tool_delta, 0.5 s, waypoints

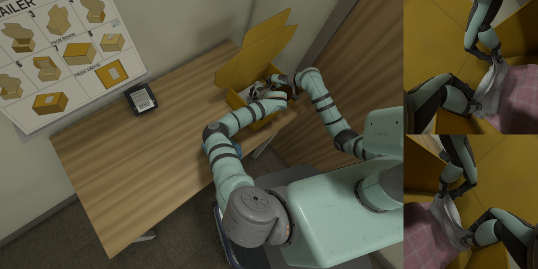R 351 812 636, -14 97 19, -82 -22 52, 0, tips 12 30 106, 14 42 105, 3 43 106. L 269 812 578, -14 97 19, 23 22 -95, 2, tips 14 -28 106, 20 -42 106, 3 -42 106. Base. Camera 897, 3 91 42, 100 -3 0

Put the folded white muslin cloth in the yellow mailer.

R509479512510504500499t503521493i502487495m500494497 L508522512490504500498t500480493i497511495m501506497 B500500500
